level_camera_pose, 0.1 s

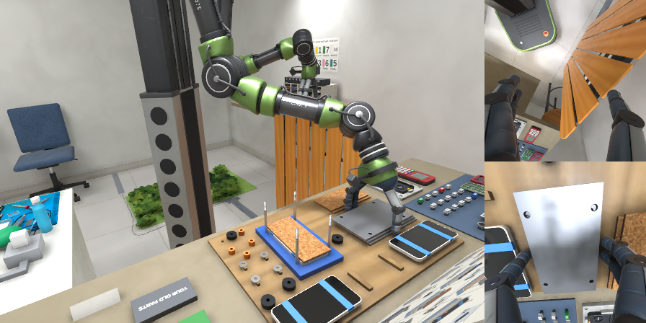R 291 400 593, 0 100 0, -49 0 87, 107, tips 0 -63 146, 12 62 147, -12 61 147. L 269 220 1207, 1 100 0, 58 0 82, 126, tips 0 75 145, 12 -74 147, -12 -74 147. Base. Camera 429, -2 37 93, 100 7 0
R573600398500600500451500587107t500500500i500500500m500500500 L567555552501600500558500582126t500500500i500500500m500500500 B500500500

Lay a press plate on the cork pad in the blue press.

R573600398500600500450500587091t500511500i500489500m500488500
